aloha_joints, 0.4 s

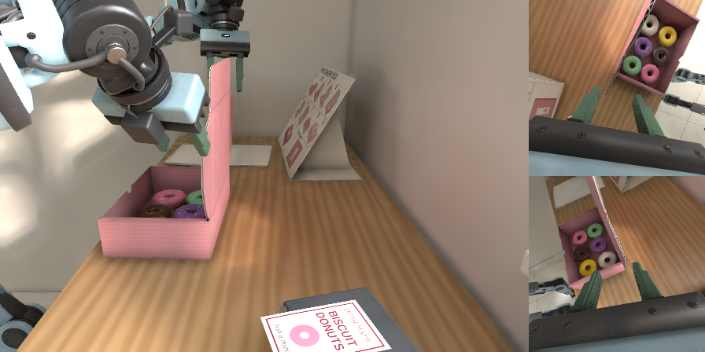R joints 114 50 -76 78 120 -72 -49, 615 -231 229, 16 69 -70, 96 -26 -4, 48. L joints 119 24 -68 57 96 -99 -46, 645 169 254, 2 -35 -94, -99 -15 4, 51. Torso joints 408. Base. Camera 714 -726 368, 2 94 -35, 100 -2 0
[2.078, 0.423, -1.179, 0.988, 1.668, -1.723, -0.796, 0.46, 1.985, 0.868, -1.319, 1.357, 2.099, -1.255, -0.848, 0.44, 0.408, 0.000, 0.000, 0.000]

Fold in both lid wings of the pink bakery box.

[2.070, 0.428, -1.223, 1.000, 1.690, -1.681, -0.795, 0.43, 1.964, 0.854, -1.323, 1.365, 2.087, -1.222, -0.846, 0.44, 0.408, 0.000, 0.000, 0.000]
